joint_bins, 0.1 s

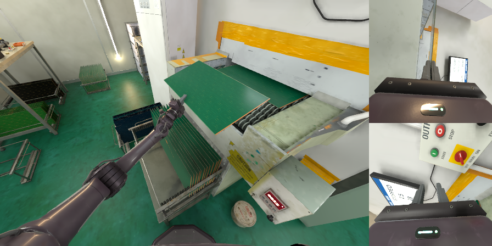R joints 106 103 -56 104 -50 -37 -15, 442 -669 1330, 76 -65 7, -18 -31 -93, 30. L joints 47 6 -50 47 12 21 -42, 791 -28 899, 81 -53 25, -13 26 96, 1. Torso joints 604. Base. Head -2 44. Camera 139 -7 1319, 71 -2 -70, -3 -100 0

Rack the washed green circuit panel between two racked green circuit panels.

126 123 130 133 122 128 129 70 115 137 132 145 133 132 132 0 128 128 128 128 128 128
